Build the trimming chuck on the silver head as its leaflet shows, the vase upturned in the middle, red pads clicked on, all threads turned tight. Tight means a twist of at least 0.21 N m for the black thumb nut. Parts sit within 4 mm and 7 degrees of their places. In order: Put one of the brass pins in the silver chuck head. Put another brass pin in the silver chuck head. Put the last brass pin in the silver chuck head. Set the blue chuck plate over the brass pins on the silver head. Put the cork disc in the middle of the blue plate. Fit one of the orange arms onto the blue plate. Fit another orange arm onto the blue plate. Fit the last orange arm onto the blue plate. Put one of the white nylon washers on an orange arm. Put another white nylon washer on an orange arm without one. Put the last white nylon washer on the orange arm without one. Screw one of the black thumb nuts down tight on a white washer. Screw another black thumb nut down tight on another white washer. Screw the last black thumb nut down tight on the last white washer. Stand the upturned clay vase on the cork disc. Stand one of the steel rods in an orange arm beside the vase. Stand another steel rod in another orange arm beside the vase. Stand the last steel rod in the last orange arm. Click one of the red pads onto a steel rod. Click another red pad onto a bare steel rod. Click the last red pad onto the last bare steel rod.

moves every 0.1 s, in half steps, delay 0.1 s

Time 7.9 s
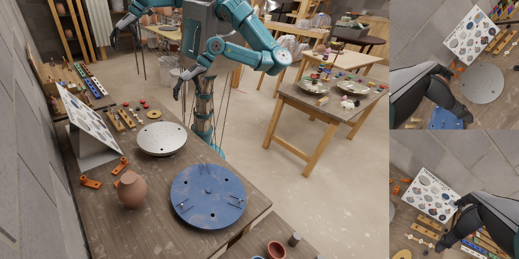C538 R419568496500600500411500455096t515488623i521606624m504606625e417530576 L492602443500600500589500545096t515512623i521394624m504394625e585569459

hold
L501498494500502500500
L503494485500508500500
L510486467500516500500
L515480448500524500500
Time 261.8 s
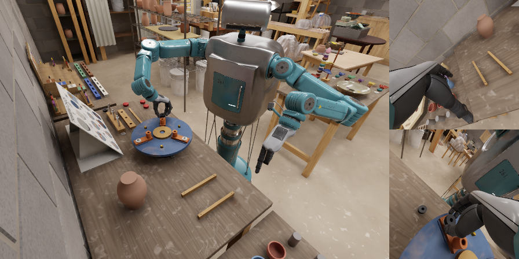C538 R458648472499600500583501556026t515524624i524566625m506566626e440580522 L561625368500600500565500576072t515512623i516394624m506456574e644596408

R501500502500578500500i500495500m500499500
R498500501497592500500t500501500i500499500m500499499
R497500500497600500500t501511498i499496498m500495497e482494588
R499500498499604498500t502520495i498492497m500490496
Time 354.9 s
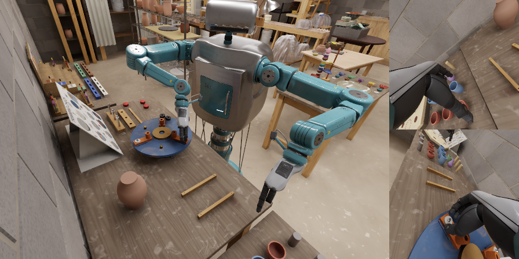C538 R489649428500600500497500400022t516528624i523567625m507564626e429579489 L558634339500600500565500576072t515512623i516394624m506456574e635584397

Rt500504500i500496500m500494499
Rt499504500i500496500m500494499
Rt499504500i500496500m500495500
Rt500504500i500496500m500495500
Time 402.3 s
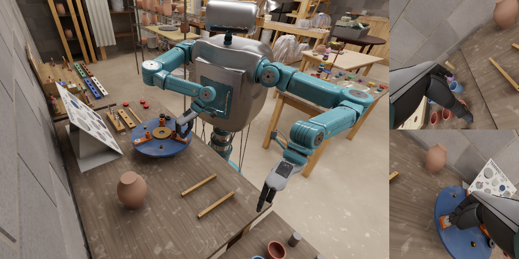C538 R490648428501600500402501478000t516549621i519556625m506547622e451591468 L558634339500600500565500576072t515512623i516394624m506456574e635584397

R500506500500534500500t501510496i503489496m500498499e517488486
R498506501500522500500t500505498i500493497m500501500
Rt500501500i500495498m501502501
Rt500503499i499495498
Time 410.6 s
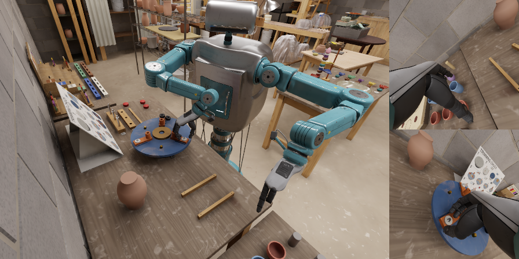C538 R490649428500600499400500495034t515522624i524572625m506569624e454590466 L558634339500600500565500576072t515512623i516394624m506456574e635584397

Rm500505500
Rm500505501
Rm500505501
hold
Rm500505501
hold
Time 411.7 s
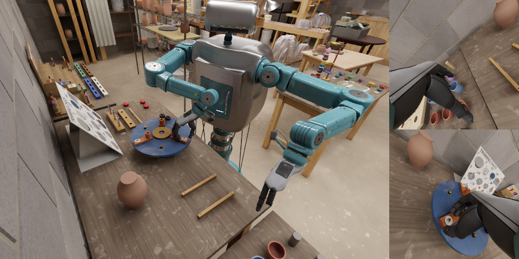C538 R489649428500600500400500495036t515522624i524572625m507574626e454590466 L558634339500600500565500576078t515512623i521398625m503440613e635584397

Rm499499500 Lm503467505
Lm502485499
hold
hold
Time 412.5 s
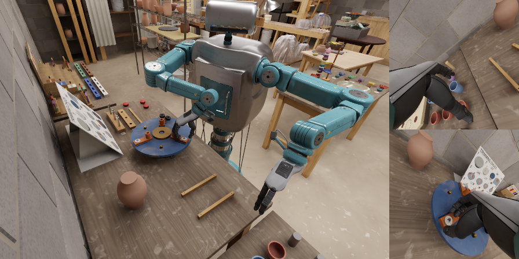C538 R489649428500600500400500495035t515522624i524572625m506572626e454590466 L558634339500600500565500576096t515512623i524395625m506394625e635584397

hold
hold
Rm500500499
hold
hold
Rm501500500
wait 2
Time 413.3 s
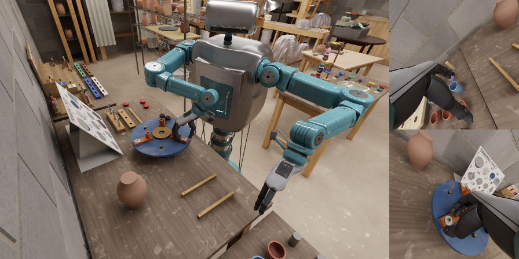C538 R489649428500600500400500495035t515522624i524572625m507571625e454590466 L558634339500600500565500576096t515512623i524395625m506394625e635584397

hold
Rm499500500
hold
hold
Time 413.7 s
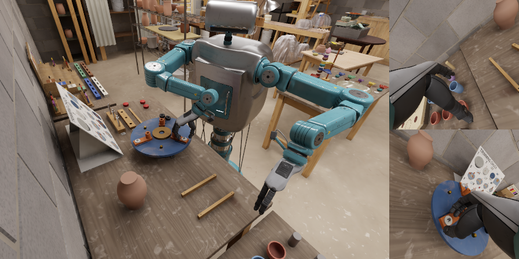C538 R489649428500600500400500495035t515522624i524572625m506571625e454590466 L558634339500600500565500576096t515512623i524395625m506394625e635584397

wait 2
Rm500500501
R500498500
R500488500e500484497
R498474501e500474497
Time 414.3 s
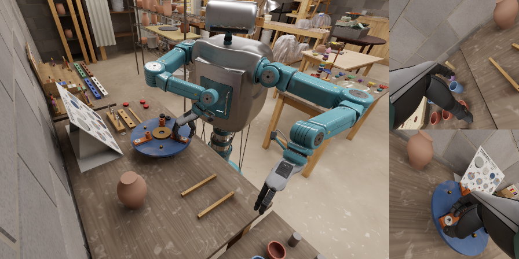C538 R489648428500600500400500495035t515522624i524572625m506572626e454589466 L558634339500600500565500576096t515512623i524395625m506394625e635584397

R494456502500498500500e491458502
R485444507500496500500e483448508
R464446516500490500500e465442523
R443458525500482500500e444448542
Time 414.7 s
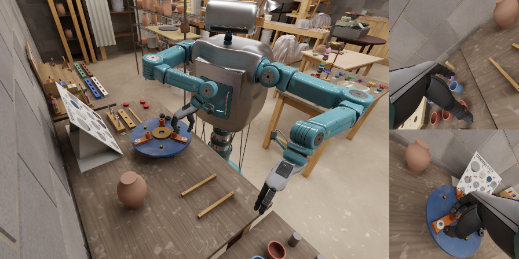C538 R486637429500600499400500491035t515522624i524572625m506571626e450579468 L558634339500600500565500576096t515512623i524395625m506394625e635584397

R420480535500476500500e423464563
R405500541502472499500e410482583
R396510546503470500500e410490599
R393512546501468502500e415490615
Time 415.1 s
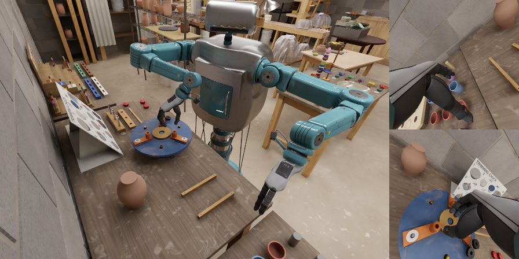C538 R467636437501600500404501472035t515522624i524572625m506571626e432573485 L558635339500600500565500576096t515512623i524395625m506394625e635584397

R395512547500468500500e426492627
R395512547500468500500e438496635
R395512547500470500500e450502644
R399512549500470500500e465506647
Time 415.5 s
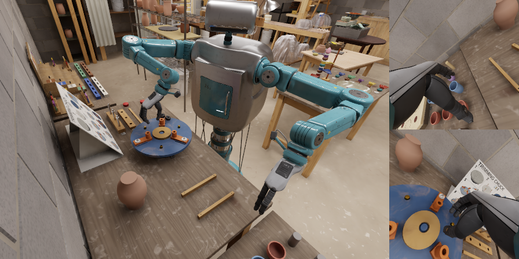C538 R444638447501600500413501450035t515522624i524572625m506571626e419572513 L558635339500600500565500576096t515512623i524395625m506394625e635584397

R406512559500468500500e482510652
R415512570500468500500e497516655
R422512582498468501500e515522658
R428512590498468501500e533524655
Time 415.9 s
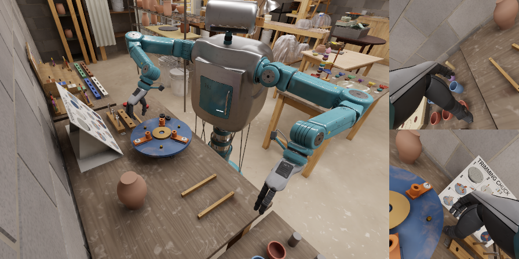C538 R426641462501600500427500431035t515522624i524572625m506571626e418576546 L558635339500600500565500576096t515512623i524395625m506394625e635584397

R433512593501470502500
R435512595501470502500
R436514596500468500500
R435514595500468500500
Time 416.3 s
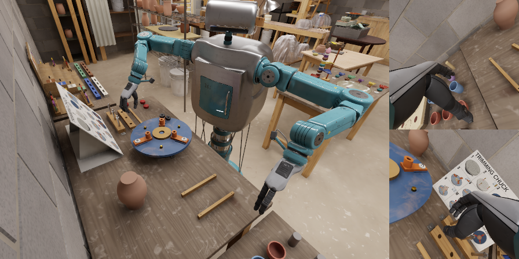C538 R412644481500600500445500417035t515522624i524572625m506571626e429582574 L558634339500600500565500576096t515512623i524395625m506394625e635584397

R435514595500468500500
R438514589501470502500e548520551
R447516575501474502500e533516532
R460518557501480502500
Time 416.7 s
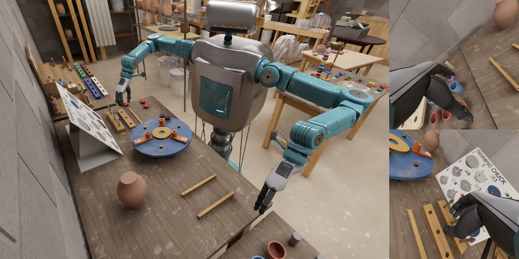C538 R400647500500600500463500407035t515522624i524572625m506571626e439586586 L558634339500600500565500576096t515512623i524395625m506394625e635584397

R476518534501488502500
R489516519502494499500
R495508507502496499500
R498502501
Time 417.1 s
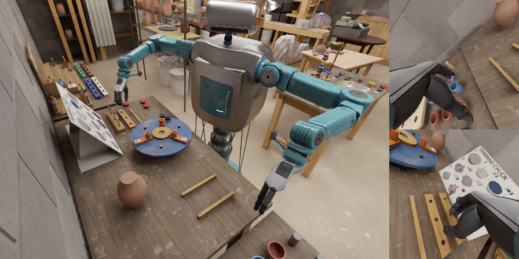C538 R396650505501600500469500405035t515522624i524572625m506571626e440586586 L558634339500600500565500576096t515512623i524395625m506394625e635584397

hold
hold
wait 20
L498500501
L493506508503504500500
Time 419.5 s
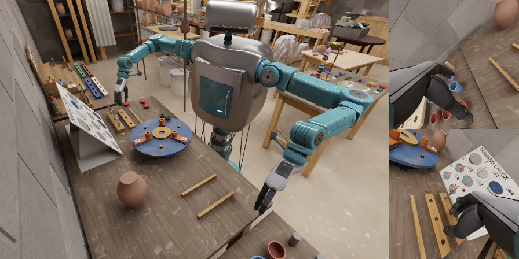C538 R396650505500600500469500405035t515522624i524572625m506571626e440586586 L558634339500600500565500576096t515512623i524395625m506394625e635584397

L482516522506508501500
L467526539510516503500e492534496
L449530555511524504500
L431532574512532506500
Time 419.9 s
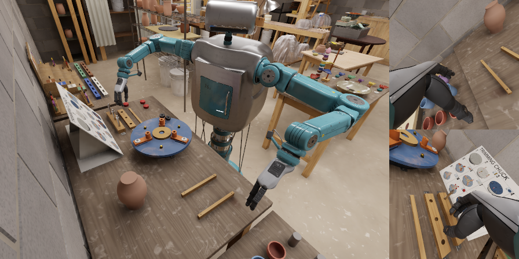C538 R396650505500600500469500405035t515522624i524572625m506571626e440586586 L551639347499600506573497568096t515512623i524395625m506394625e633592396

L412530592512542506500
L394520608511552507500
L380504622507562509500
L375486636503570510500
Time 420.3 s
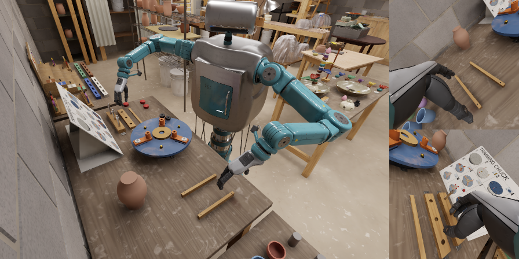C538 R396650505500600500469500405035t515522624i524572625m506571626e440586586 L529643370497599514593497536096t515512623i524395625m506394625e620609393

L380470645496576511500
L391458649489580511500
L407450650481582512500
L427446644477580513500
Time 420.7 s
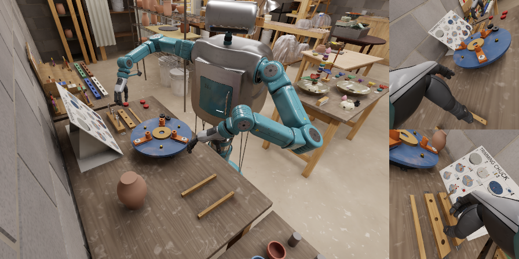C538 R396650505500600500469500405035t515522624i524572625m506571626e440586586 L506635401497600507598505479096t515512623i524395625m506394625e596619388

L446448632476576511500
L463454615475568510500
L477462594473558508500
L487470574478548507500
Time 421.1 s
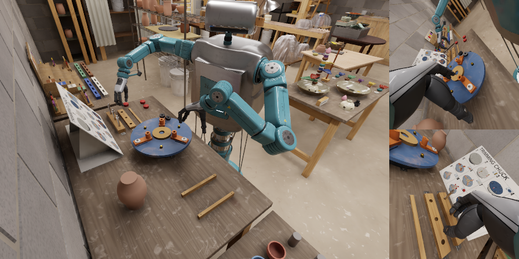C538 R396650505500600500469500405035t515522624i524572625m506571626e440586586 L497625425489599490575501434096t515512623i524395625m506394625e573616386

L494480553484536505500
L496488531490520503500
L500496513496508501500
hold
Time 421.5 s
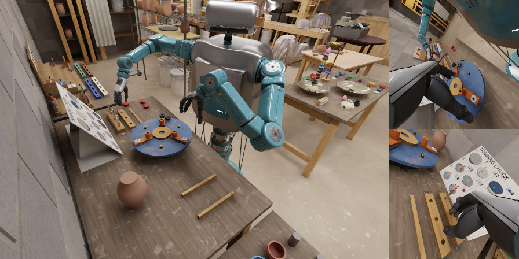C538 R396650505500600500469500405035t515522624i524572625m506571626e440586586 L496622432485597483562496422096t515512623i524395625m506394625e565614387

L500500500
L499500498501500502500
hold
hold
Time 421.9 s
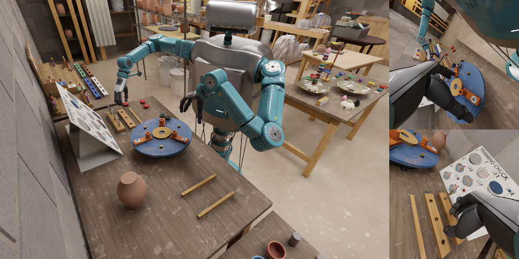C538 R396650505500600500469500405035t515522624i524572625m506571626e440586586 L496622432484597484562497421096t515512623i524395625m506394625e565614387

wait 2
L496502508500504500500t500491501i500505501m500505500
L490506516498508501500t500486501i500511501m500510500
L479512532498516501500t500485501i500511500m500512500
L471516543498524501500t500488500i500507499m500512500
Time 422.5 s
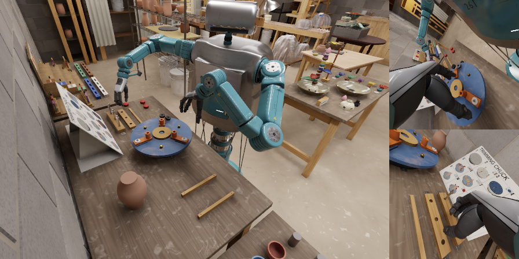C538 R396650505500600500469500405035t515522624i524572625m506571626e440586586 L494623434483597484558497419083t515501624i524404627m506401625e562615388

L463520557498532504500t500494500i500507499m500512500
L458524563497534505500t500494500i500510500m500511500
L457526565498536507500t500493500i500502500m500501500
L457526565499538506500t501480498i499506500m500505499
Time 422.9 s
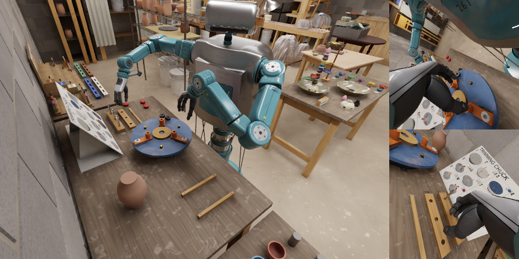C538 R396650505500600500469500405035t515522624i524572625m506571626e440586586 L486628447477596486538496408061t515492624i524415625m506415625e551617394

L456526567499538506500t500499500i500501500m500501500
L455526566499536506500t500491499i500509499m500509499
L457526565499534506500t499508501i501501500m500501501
L460526559499534506500
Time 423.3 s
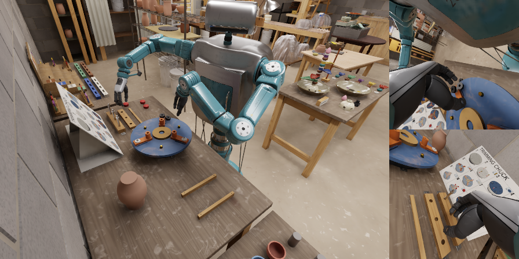C538 R396650505500600500469500405035t515522624i524572625m506571626e440586586 L477633461471596493512496401046t515481624i524420625m506420625e539618403

L467526552499528506500
L474526538501522504500i500499500m500499500e474498525
L485518522501512502500e486492508
L495510509501506502500e495488497
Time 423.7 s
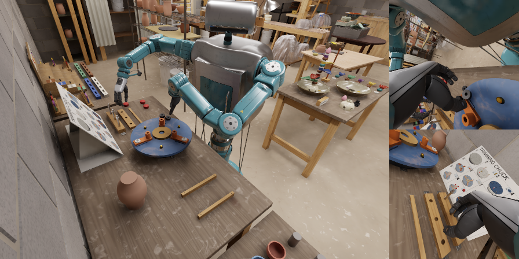C538 R396650505500600500469500405035t515522624i524572625m506571626e440586586 L470639471468595498493496400055t515488625i524418625m506418626e533617408

L498506504
L498506501
hold
L500502500
